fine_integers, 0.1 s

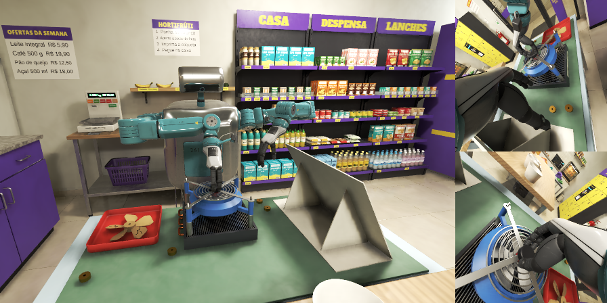R 529 0 948, -1 0 -100, 99 -16 -1, 30, tips 15 21 124, 24 65 125, 6 67 125. L 431 231 993, 0 0 -100, -62 78 0, 89, tips 15 4 125, 24 -97 126, 6 -102 125. Base. Camera 1263 -117 1291, -94 20 -28, 21 98 -1
52948,40,94769,-23857,-20385,114,3036,1492,2066,12439,2423,6500,12538,594,6704,12492,43112,23096,99342,-10352,29633,-33,8859,1519,445,12466,2400,-9679,12559,616,-10150,12532,0,0,0

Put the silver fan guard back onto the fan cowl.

52942,41,94969,-23827,-20386,153,3191,1492,2036,12417,2401,6561,12514,590,6774,12477,44813,22597,98842,-11889,29050,-30,6776,1519,-655,12466,2400,-8579,12559,616,-8950,12532,0,-2,0
